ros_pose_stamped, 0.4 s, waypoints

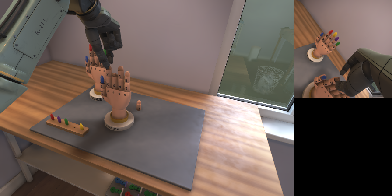R 681 -67 1006, 9 -20 -98, 97 24 5, 10, tips 21 36 148, 23 75 150, 8 54 76, -13 51 67. Base. Camera 220 -391 1206, 80 32 -52, 40 -91 6
pose: {position: {x: 0.6809, y: -0.0669, z: 1.0061}, orientation: {x: 0.616, y: 0.780, z: -0.050, w: 0.100}}
gripper: {position: 0.0097}
thumb: {thumb_x: 0.0207, thumb_y: 0.0355, thumb_z: 0.1476}
index: {index_x: 0.0226, index_y: 0.0747, index_z: 0.1502}
middle: {middle_x: 0.0083, middle_y: 0.0539, middle_z: 0.0758}
ring: {ring_x: -0.0134, ring_y: 0.0512, ring_z: 0.0675}
base: {forward: 0.0000, left: 0.0000, turn_left: 0.000}

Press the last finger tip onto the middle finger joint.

pose: {position: {x: 0.7165, y: -0.0791, z: 1.0221}, orientation: {x: 0.574, y: 0.812, z: -0.047, w: 0.097}}
gripper: {position: 0.0161}
thumb: {thumb_x: 0.0202, thumb_y: 0.0314, thumb_z: 0.1483}
index: {index_x: 0.0210, index_y: 0.0804, index_z: 0.1503}
middle: {middle_x: 0.0083, middle_y: 0.0539, middle_z: 0.0856}
ring: {ring_x: -0.0133, ring_y: 0.0487, ring_z: 0.0788}
